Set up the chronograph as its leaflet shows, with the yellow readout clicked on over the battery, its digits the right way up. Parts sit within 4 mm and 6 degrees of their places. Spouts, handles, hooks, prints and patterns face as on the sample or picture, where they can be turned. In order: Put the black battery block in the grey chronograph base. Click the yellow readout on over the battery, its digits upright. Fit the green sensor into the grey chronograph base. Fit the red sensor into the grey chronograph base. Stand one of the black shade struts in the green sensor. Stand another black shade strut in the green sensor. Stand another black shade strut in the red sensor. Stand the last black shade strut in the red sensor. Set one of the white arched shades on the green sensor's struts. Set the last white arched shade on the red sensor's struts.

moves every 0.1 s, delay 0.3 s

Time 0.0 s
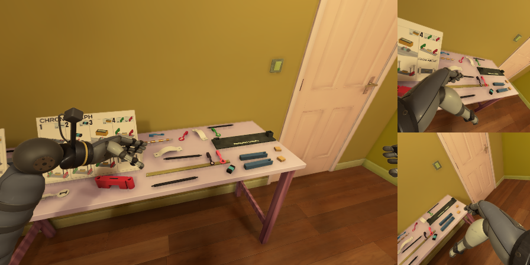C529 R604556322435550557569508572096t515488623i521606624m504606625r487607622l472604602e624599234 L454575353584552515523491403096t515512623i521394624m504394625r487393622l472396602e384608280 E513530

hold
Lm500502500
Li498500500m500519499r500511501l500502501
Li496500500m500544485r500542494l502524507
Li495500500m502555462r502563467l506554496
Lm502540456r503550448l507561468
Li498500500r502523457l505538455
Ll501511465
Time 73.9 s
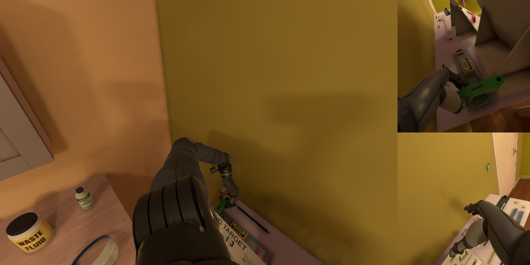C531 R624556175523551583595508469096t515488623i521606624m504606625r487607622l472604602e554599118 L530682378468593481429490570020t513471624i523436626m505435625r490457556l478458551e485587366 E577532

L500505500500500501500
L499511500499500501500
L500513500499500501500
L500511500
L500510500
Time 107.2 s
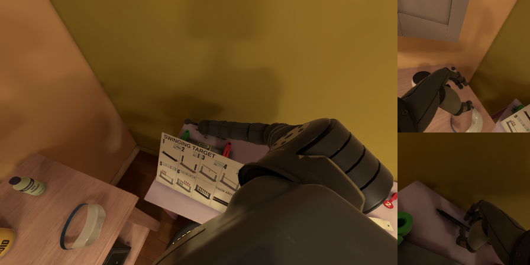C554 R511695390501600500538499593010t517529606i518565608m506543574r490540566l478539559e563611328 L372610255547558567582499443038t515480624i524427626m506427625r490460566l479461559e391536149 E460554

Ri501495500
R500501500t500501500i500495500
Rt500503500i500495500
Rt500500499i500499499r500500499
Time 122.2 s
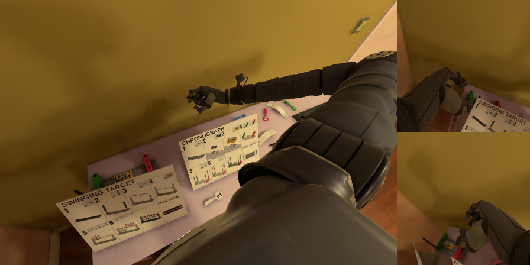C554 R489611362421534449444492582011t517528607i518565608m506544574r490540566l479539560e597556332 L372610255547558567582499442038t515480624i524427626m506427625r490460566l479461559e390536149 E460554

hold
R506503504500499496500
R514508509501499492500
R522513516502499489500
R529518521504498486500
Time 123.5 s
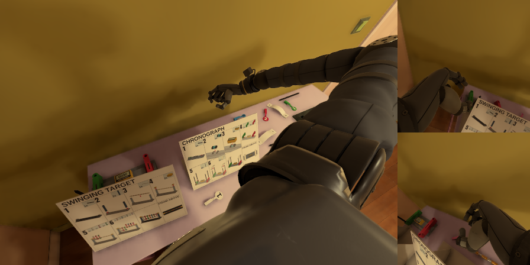C554 R515628380444568452438505579011t517528607i518565608m506544574r490540566l479539560e596550334 L372610255547558567582499442038t515480624i524427626m506427625r490460566l479461559e390536149 E460554

R539526519509500489500
R539526517509500489500
R540526515509500490500
R541526513509501491500
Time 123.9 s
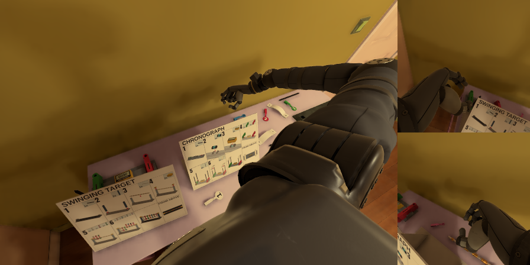C554 R532640390458581460438506578011t517528607i518565608m506544574r490540566l479539560e598560330 L372610255547558567582499442038t515480624i524427626m506427625r490460566l479461559e390536149 E460554

R542526510508502491500
R543526507508502491500
R544526503508503491500
R544526501507504492500
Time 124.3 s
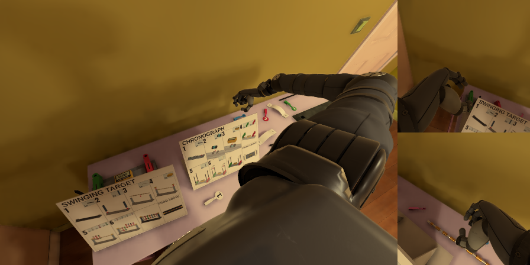C554 R551652398470591472440504580011t517528607i518565608m506544574r490540566l479539560e599567328 L372610255547558567582499442038t515480624i524427626m506427625r490460566l479461559e391536149 E460554

R544525497507504492500
R544524494507504493500
R545523490506505493500
R544523487505506493500
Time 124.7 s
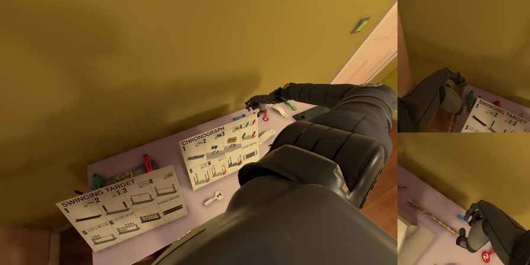C554 R570664400481597484444503583011t517528607i518565608m506544574r490540566l479539560e600572325 L372610255547558567582499442038t515480624i524427626m506427625r490460566l479461559e390536149 E460554

R543522483504506494500
R542521478504506495500
R540520474503507495500
R538519471502507496500
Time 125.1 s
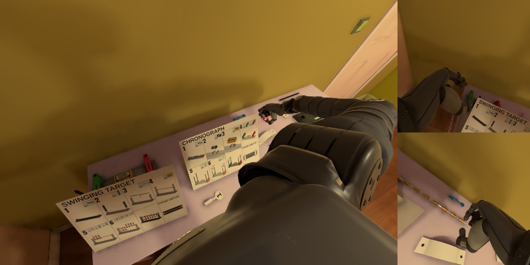C554 R590674396491599494450501587011t517528607i518565608m506544574r490540566l479539560e603578318 L372610255547558567582499442038t515480624i524427626m506427625r490460566l479461559e390536149 E460554

R531516472502507497500
R524513474501506498500
R515510481500504498500
R508507489
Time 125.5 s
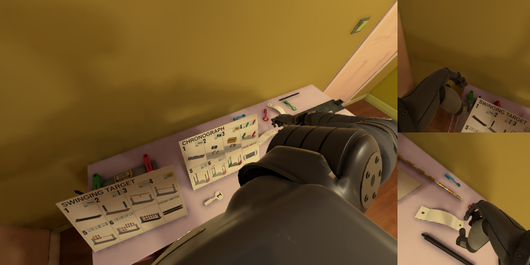C554 R608683386497600499459500591011t517528607i518565608m506544574r490540566l479539560e606584308 L372610255547558567582499442038t515480624i524427626m506427625r490460566l479461559e390536149 E460554

R502505495
R500503499
hold
hold
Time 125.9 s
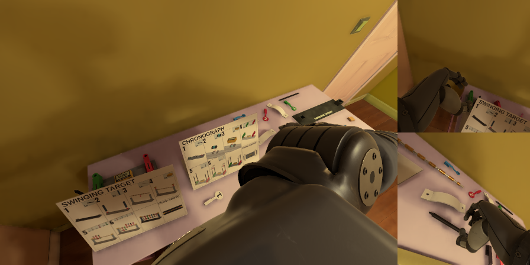C554 R616688377500600500465500594011t517528607i518565608m506544574r490540566l479539560e608586301 L372610255547558567582499442038t515480624i524427626m506427625r490460566l479461559e390536149 E460554

hold
R496504499
R493509498
R493514497
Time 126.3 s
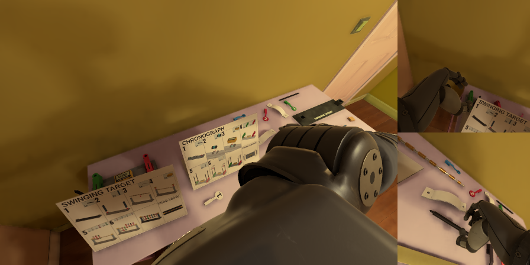C554 R616689377500600500465500594011t517528607i518565608m506544574r490540566l479539560e608587301 L372610255547558567582499442038t515480624i524427626m506427625r490460566l479461559e390536149 E460554

R495517498501500501500
R497516499
R499512499t500504500i500495500
R499507500t500505500
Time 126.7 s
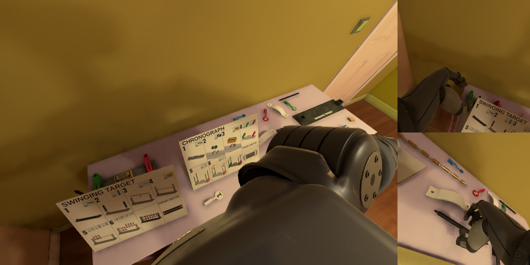C554 R614693376500600500465500594011t517528607i518565608m506544574r490540566l479539560e606590301 L372610255547558567582499442038t515480624i524427626m506427625r490460566l479461559e390536149 E460554

R500504500i500495500
Ri500495500
hold
Rt500498500i500496500
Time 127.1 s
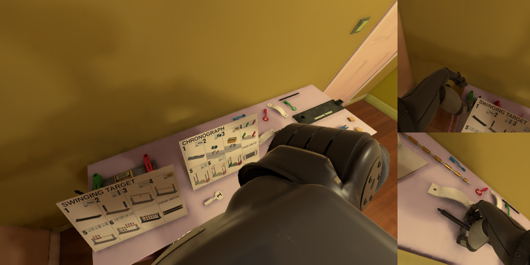C554 R613697376499600501465499594006t517532606i518561608m506544574r490540566l479539560e603595301 L372610255547558567582499442038t515480624i524427626m506427625r490460566l479461559e391536150 E460554

Rt500497500i500496500
Ri500496501
Ri500496501
R501499497i500496501
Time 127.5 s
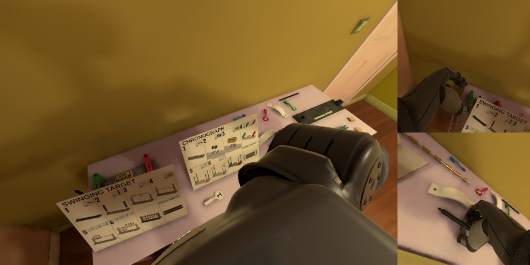C554 R613697376499600501465499594003t517533606i519557607m507544574r490540566l479539560e603596302 L372610255547558567582499442038t515480624i524427626m506427625r490460566l479461559e391536150 E460554

R501495497i500501500
R501490499t500503499i500499498m500500499r500500499l500500499
R499486501t501505498i501497497m500500497r500500497l500500497
R499489500t501506498i501496498l501500497e507491496
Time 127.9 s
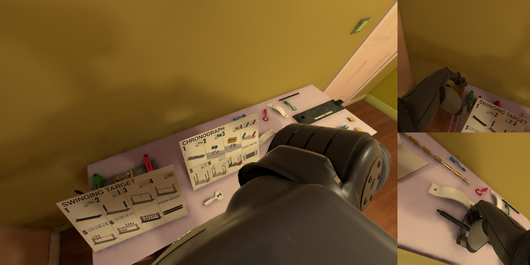C554 R613696375499600501465499594004t517530606i519554608m507544574r490540566l479539560e604594301 L372610255547558567582499442038t515480624i524427626m506427625r490460566l479461559e390536149 E460554

R500494500m500500497r500500497e503496497
Ri501495498m500500497r500500497l501500497e501499499
Rt500502499m500500497
Rm500500497r500500497l500500498
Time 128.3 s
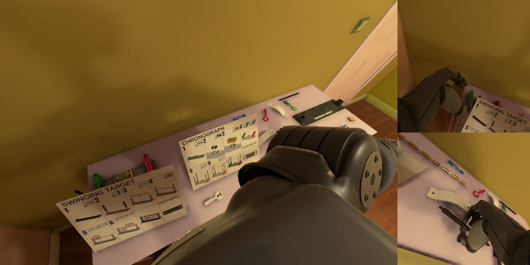C554 R613692375499600501465499594000t518534606i519554607m507544571r490540563l479539557e606590300 L372610255547558567582499443038t515480624i524427626m506427625r490460566l479461559e391536149 E460554

Rm500500497r500500497l500500498
hold
Rm500500497r499501498l500501498
R499498500
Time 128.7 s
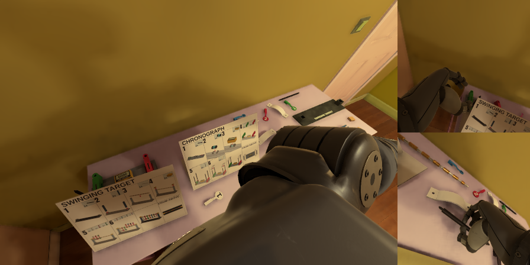C554 R613692375499600501465499594000t518534606i519554608m507544568r491540560l479539554e606590299 L372610255547558567582499442038t515480624i524427626m506427625r490460566l479461559e390535149 E460554

R497490503500499501500
R493481506500498503500m500501498r500501499l500501499
R484474512501496507500
R475470519502495510500
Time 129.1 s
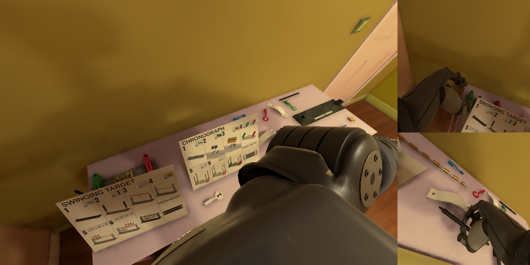C554 R613690376499600501465499594000t518534606i519554608m507544564r490541558l479540552e607588299 L372610255547558567582499442038t515480624i524427626m506427625r490460566l479461559e390535149 E460554

R469470522502495513500r500501499l500501499
R466471523502496514500
R464472522502497515500
R462473521501498515500e496502508
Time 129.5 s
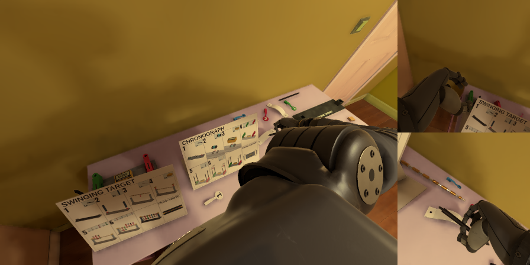C554 R604679382487599503460493591000t518534606i519554608m507545563r490541557l478541552e609583301 L372610255547558567582499442038t515480624i524427626m506427625r490460566l479461559e390536149 E460554

R461474518500498516500
R461473516500499516500
R460473515500500516500
R460473513499500516500
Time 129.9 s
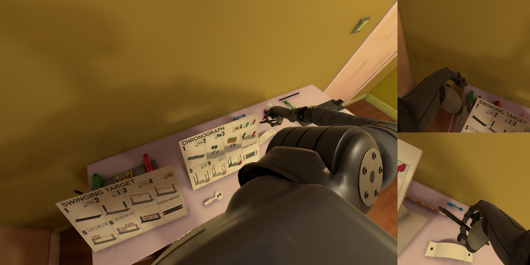C554 R587667392465594503459482589000t518534606i519554608m507545563r490542556l478542551e608582305 L372610255547558567582499442038t515480624i524427626m506427625r490460566l479461559e390536149 E460554

R460473511498500516500
R459473509498501515500
R458473506497501515500
R459473504496501516500
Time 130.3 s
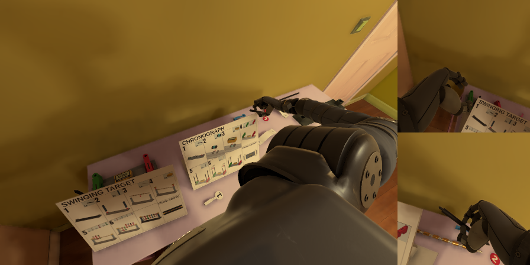C554 R568655398444583502464473589000t518534606i519554608m507545563r490542556l478542551e606583309 L372610255547558567582499443038t515480624i524427626m506427625r490460566l479461559e390536149 E460554

R459472501495501516500
R458472499495501515500
R458473496494501515500
R459473494493501515500
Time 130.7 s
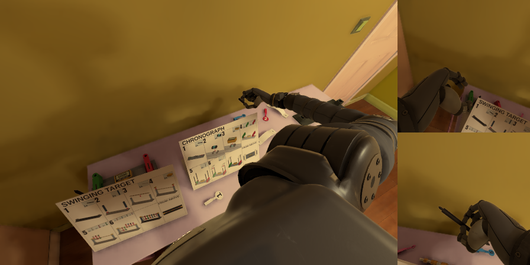C554 R549642400426567499472470591000t518534606i519554608m507545563r490542556l478542551e605583311 L372610255547558567582499443038t515480624i524427626m506427625r490460566l479461559e390536149 E460554

R459472491493501514500
R459472488493501514500
R460474485492501514500
R460474483491501513500
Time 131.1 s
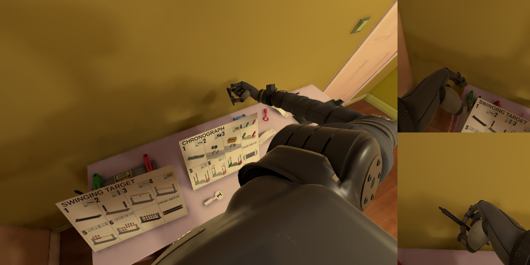C554 R528627397411546494481475595000t518534606i519554608m507545563r490542556l478542551e605583311 L372610255547558567582499443038t515480624i524427626m506427625r490460566l479461559e390536149 E460554

R461475481491500512500
R462475478491499512500e497509497
R462476475490499511500t499501499i500494496r499501500e496510496
R463477473490499511500e496510497
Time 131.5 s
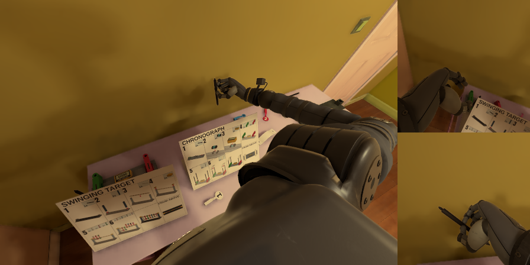C554 R512616391405529491486483597000t518534606i519554608m507545563r490542556l478542551e604585310 L372610255547558567582499443038t515480624i524427626m506427625r490460566l479461559e390536149 E460554

R465478470491498510500e496510498
R467479469491498509500
R471482471492498508500
R476486475493498506500
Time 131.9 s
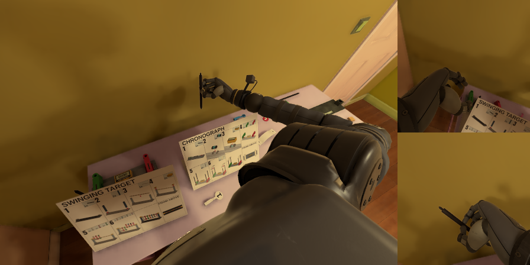C554 R495605380401510486486495599000t518534606i519554608m507545563r490543556l478542551e603589309 L372610255547558567582499443038t515480624i524427626m506427625r490460566l479461559e390536149 E460554

R484490482495498504500
R492495489497499502500
R497498496
hold
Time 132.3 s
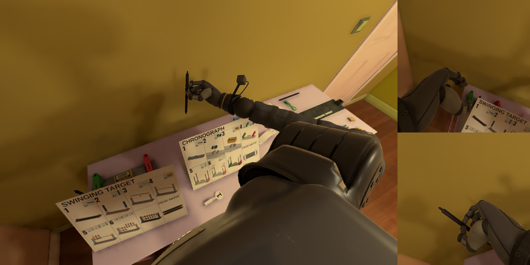C554 R483597368401498483483505598000t517534606i519554608m507545563r489543556l478542551e601594308 L372610255547558567582499442038t515480624i524427626m506427625r490460566l479461559e391536149 E460554

R500500500
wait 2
B500500506
B500500516
B500500528
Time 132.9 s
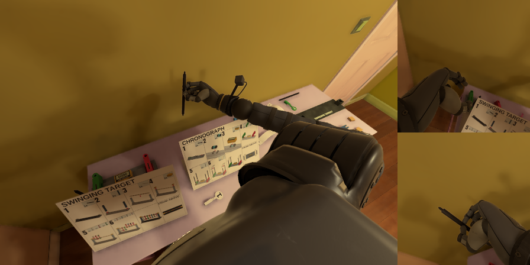C554 R481597366402496483482507598000t517534606i519554608m507545563r489543556l478542551e600595308 L372610255547558567582499442038t515480624i524427626m506427625r490460566l479461559e391536149 E460554

L499500498 B500500539
R498499499 B500500549
B500500558
L500500499 B500500564
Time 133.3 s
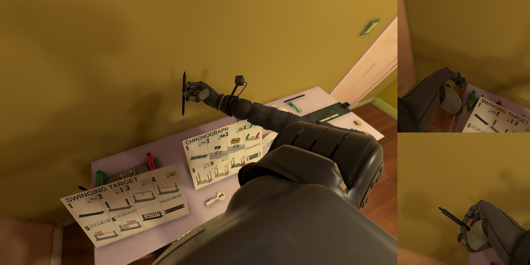C554 R481597366402496483482507598000t517534606i519554608m507545563r489543556l478542551e600595308 L372610255547558567582499442038t515480624i524427626m506427625r490460566l479461559e390536149 E460554

B500500570
R500500500 B500500574
B500500576
B500500576
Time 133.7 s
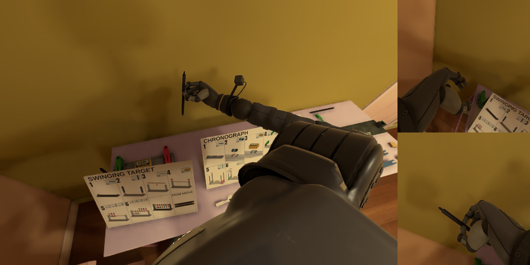C554 R481596366402497483482507598000t517534606i519554608m507545563r489543556l478542551e600595308 L372610254547558567582499442038t515480624i524427626m506427625r490460566l479461559e391535149 E460554

B500500575
B500500573
B500500568
B500500562
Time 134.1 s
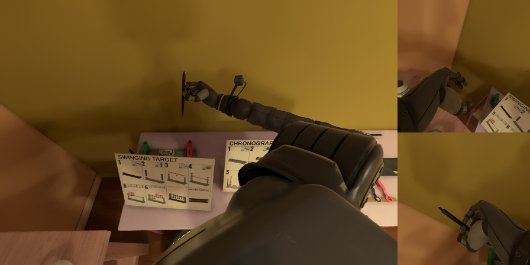C554 R481596366402496483482507598000t517534606i519554608m507545563r489543556l478542551e600595308 L372610254547558567582499442038t515480624i524427626m506427625r490460566l479461559e391535149 E460554

B500500554
B500500545
R501500500 B500500534
L501500501 B500500524
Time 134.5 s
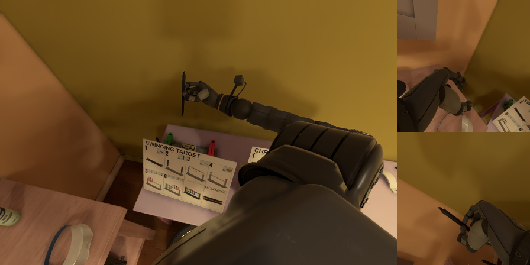C554 R481596366402496483482507598000t517534606i519554608m507545563r489543556l478542551e600595308 L372610254547558567582499443038t515480624i524427626m506427625r490460566l479461559e391535149 E460554

B500500513
R502500500 L501500502
hold
hold
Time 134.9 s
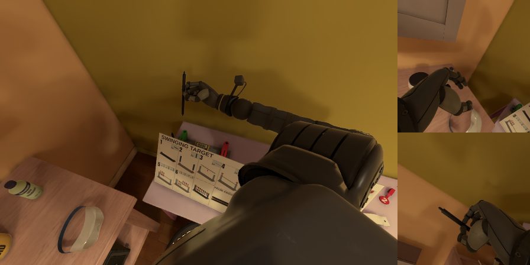C554 R481596366402497483482507598000t517534606i519554608m507545563r489543556l478542551e600595308 L372610254547558567582499443038t515480624i524427626m506427625r490460566l479461559e391535149 E460554

hold
hold
R490500497
R479502494500500499500
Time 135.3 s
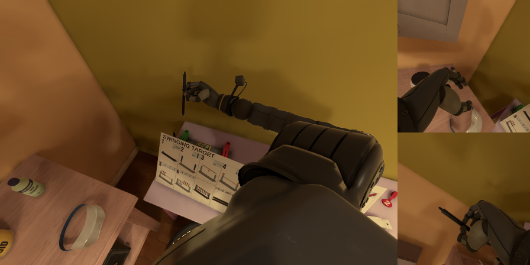C554 R482597365402496483482507598000t517534606i519554608m507545563r489543556l478542551e600595308 L372610255547558567582499442038t515480624i524427626m506427625r490460566l479461559e390536149 E460554

R468505493499499496500
R460510493498498493500
R462514496496497488500
R471517501495496484500
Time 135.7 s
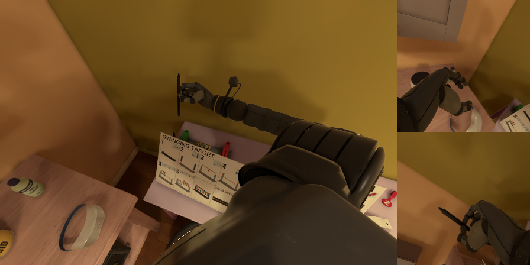C554 R473598363402499482482508598000t517534606i519554608m507545563r489543556l478542551e595598312 L372610255547558567582499443038t515480624i524427626m506427625r490460566l479461559e390536149 E460554

R483519506495496482500
R492520509495496482500
R498521511495496482500
R502523514495496482500
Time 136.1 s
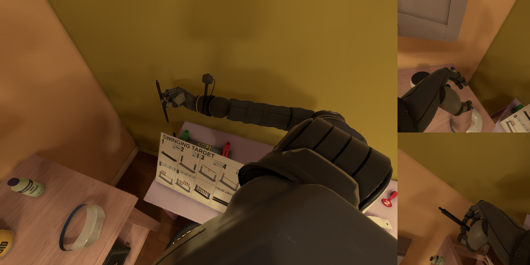C554 R460604362404515477479517596000t517534606i519554608m507545563r489543556l478542551e589594325 L372610255547558567582499443038t515480624i524427626m506427625r490460566l479461559e391536149 E460554

R507528518496496483500
R511533520497496485500
R516537522499497493500
R520539522502499502500
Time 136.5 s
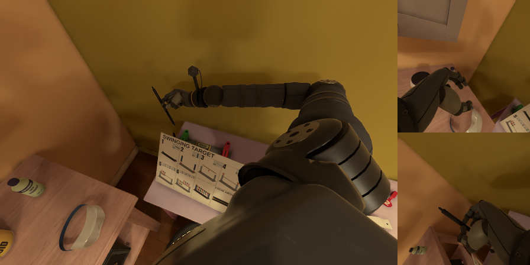C554 R460615368412537469480529593000t517534606i519554608m507545563r489543556l478542551e584578339 L372610255547558567582499443038t515480624i524427626m506427625r490460566l479461559e391536149 E460554

R521537520505501510500
R518531516506503515500
R515526512507504516500
R513523509507504516500
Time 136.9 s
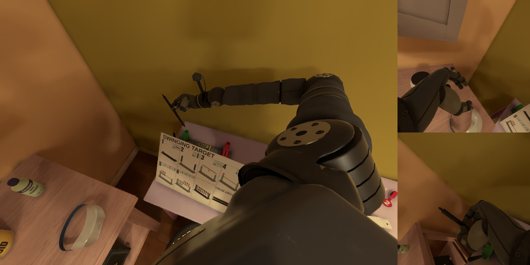C554 R467632377415542467479530593000t517534606i519554608m507545563r489543556l478542551e582575341 L372610255547558567582499443038t515480624i524427626m506427625r490460566l479461559e391536149 E460554

R511520508507504517500
R509519507506504517500
R508519506506504516500
R506518504505503514500
